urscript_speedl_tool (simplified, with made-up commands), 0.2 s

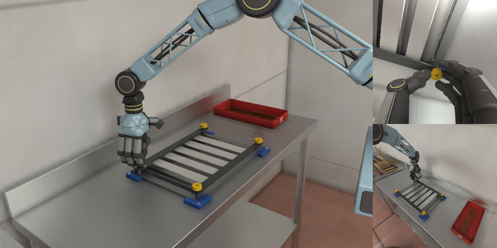R -194 600 1095, -1 100 -4, -37 -4 -93, 23, tips 0 -20 175, 30 14 176, 0 26 179, -30 12 176. Camera 665, -2 40 92, 100 5 0

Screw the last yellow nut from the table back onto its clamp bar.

speedl(in_tool([0.008, -0.002, 0.000, 0.02, -0.06, 1.79]), a=5)
rq_move(242)
set_thumb([0.000, 0.000, 0.000])
set_index([0.000, 0.000, 0.000])
set_middle([0.000, 0.000, 0.000])
set_ring([0.000, 0.000, 0.000])
